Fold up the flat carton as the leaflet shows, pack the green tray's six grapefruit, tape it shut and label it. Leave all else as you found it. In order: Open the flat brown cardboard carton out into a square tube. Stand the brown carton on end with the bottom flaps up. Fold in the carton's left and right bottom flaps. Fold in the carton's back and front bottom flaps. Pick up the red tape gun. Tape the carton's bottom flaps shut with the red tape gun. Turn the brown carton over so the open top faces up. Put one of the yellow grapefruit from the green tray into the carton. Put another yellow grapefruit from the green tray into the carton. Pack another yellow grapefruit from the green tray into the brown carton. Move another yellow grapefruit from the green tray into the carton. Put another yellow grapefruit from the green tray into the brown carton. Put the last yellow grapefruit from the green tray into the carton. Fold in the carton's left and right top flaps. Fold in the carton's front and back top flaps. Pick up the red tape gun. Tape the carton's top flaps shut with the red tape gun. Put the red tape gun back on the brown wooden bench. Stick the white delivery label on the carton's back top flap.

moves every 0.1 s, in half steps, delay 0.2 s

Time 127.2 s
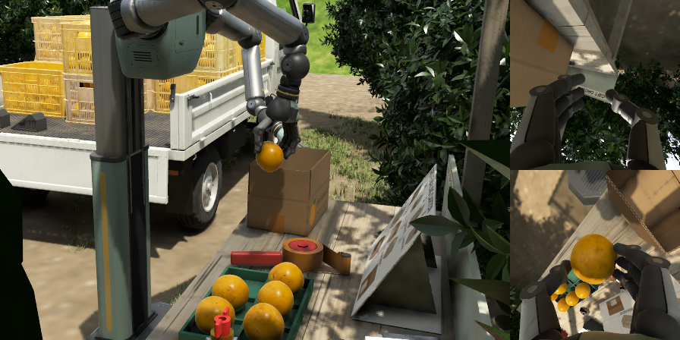C517 R517601652475597499584522550068t500455645i523535646m500541647r477534646e482496613 L552642773560546435564521574032t500525644i523477646m500476647r477476646e497541852

R524478611500510510500e554488597
R523496607499512513500e553504603
R523520599498516514500e552532605
R510556567498514511500e540556575
R492590526e524570529
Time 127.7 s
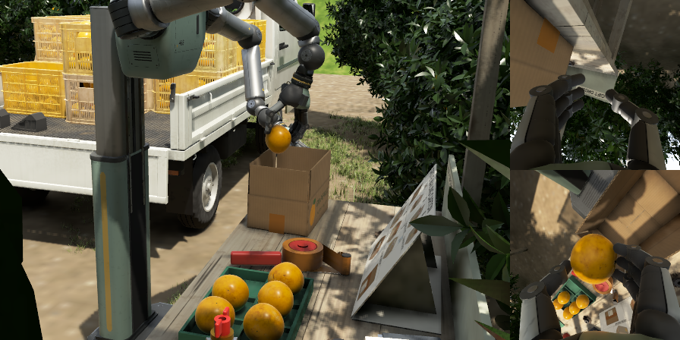C517 R524599682464593500586533539068t500456645i523535646m500541647r477534646e497496640 L552642774560546435564521574032t500525644i523477646m500476647r477476646e497541852

R481610494
R478614487
R477612489
R481604494500500500500
R483596497
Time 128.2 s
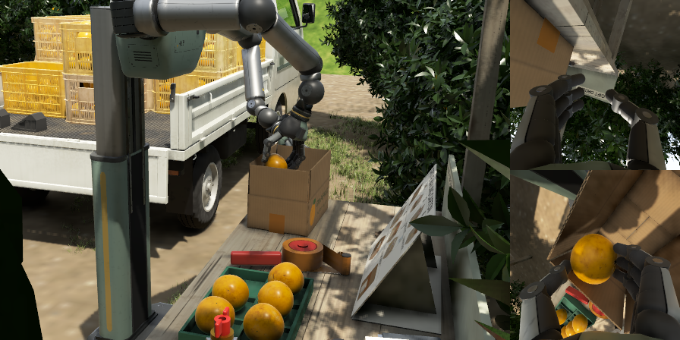C517 R521628684462592501586535537068t500456645i523535646m500541647r477534646e502517644 L552642773560547435564521574032t500525644i523477646m500476647r477476646e497541852

R486590498
R488578497e491570511
R489560495
R492540496
R497526500
